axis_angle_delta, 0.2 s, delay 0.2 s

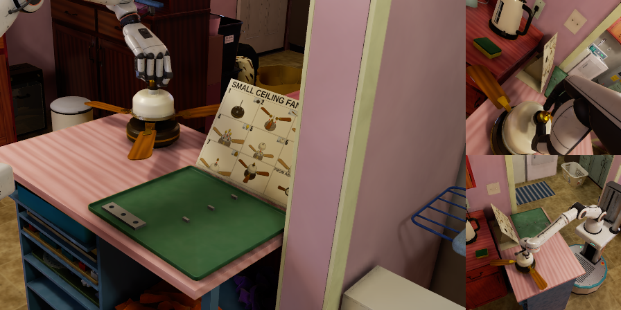R 736 -168 186, -1 0 -100, -34 -94 0, 17, tips 24 40 154, 24 94 157, 8 62 106, -14 57 94, -31 56 84. Base. Camera -763 -1047 765, 84 33 -42, 39 -92 6

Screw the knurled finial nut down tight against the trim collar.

position: 0.0 -0.1 0.1; rotation: 0.01 -0.02 1.00 35.0; gripper: 1.7; thumb: 0.0 -0.1 0.1; index: -0.1 0.0 0.0; middle: 0.0 0.0 0.0; ring: 0.0 0.0 0.0; little: 0.0 0.0 -0.1
base: 0.0 0.0 0.0
